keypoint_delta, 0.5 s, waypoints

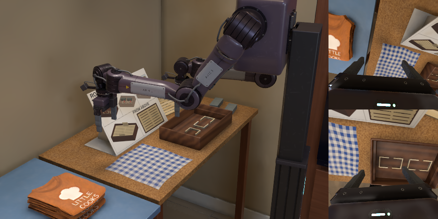R 79 845 1893, 0 100 0, 38 0 93, 110. L -232 782 1621, 0 100 0, 38 0 93, 110. Base. Camera 1002, 0 41 91, 100 0 0

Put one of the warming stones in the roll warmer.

R533505526472500527496500489 L502499501499501501499500501 B500500500
